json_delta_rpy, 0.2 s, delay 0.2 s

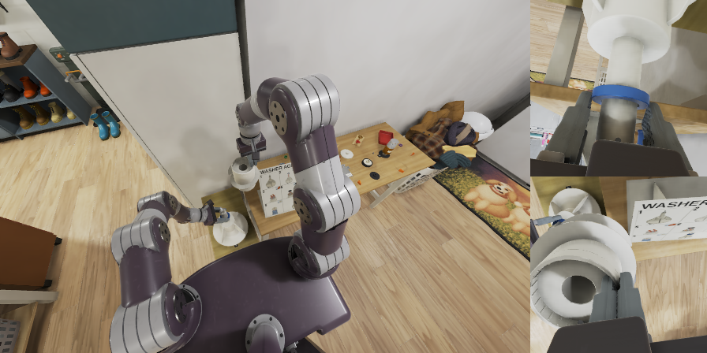R 445 -147 410, 0 1 -100, 3 -100 -1, 5. L 448 38 31, 2 -73 -68, 100 2 1, 52. Base. Camera 11 -27 952, 53 -21 -82, -37 -93 0

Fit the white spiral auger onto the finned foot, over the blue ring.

{"right": {"grip": 0.00}, "left": {"position": {"x": -0.1, "y": -0.8, "z": -14.9}, "grip": 0.45}}
